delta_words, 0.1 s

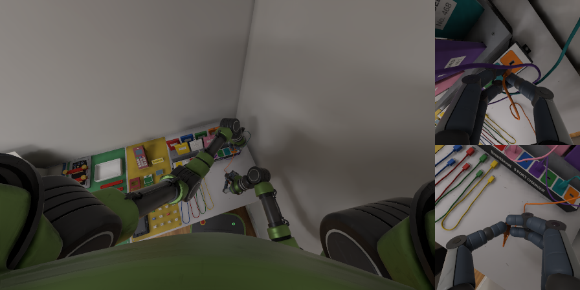R 49 850 237, -39 82 42, 53 -17 83, 1, tips 0 -10 129, 12 7 130, -12 10 131. L 97 857 444, -10 98 18, 86 18 -48, 0, tips 0 5 143, 12 -9 147, -12 5 142. Base. Head 3 62. Camera 953, 0 88 47, 100 0 0

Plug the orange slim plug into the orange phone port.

R right 0 close 1t500503499i500500500m500495498 L down 2 tipaway 0t500468476i500533481m500518487 B500500500 E500500
